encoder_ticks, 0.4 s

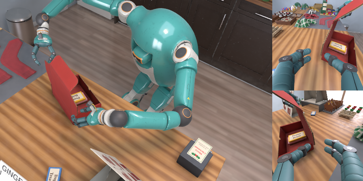R joints 92 87 -71 92 143 -40 30, 620 -232 168, 40 73 -55, 88 -48 0, 36, tips 0 -27 145, 12 26 146, -12 26 146. L joints 76 62 -30 80 -68 63 -138, 648 166 171, 29 -79 -54, -94 -35 1, 36, tips 0 27 146, 12 -26 146, -12 -26 147. Torso joints 392. Base. Camera 1001 817 1128, -50 -48 -72, -77 63 12
3098,3037,1241,3096,3680,1597,2387,36,0,-27,145,12,26,146,-12,26,146,2908,2753,1705,2960,1271,2767,483,36,0,27,146,12,-26,146,-12,-26,147,392,0,0,2048

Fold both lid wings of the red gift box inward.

3107,3028,1235,3105,3663,1611,2410,36,0,-27,145,12,26,146,-12,26,146,2911,2748,1697,2974,1259,2755,502,36,0,27,145,12,-26,147,-12,-26,147,392,0,0,2048
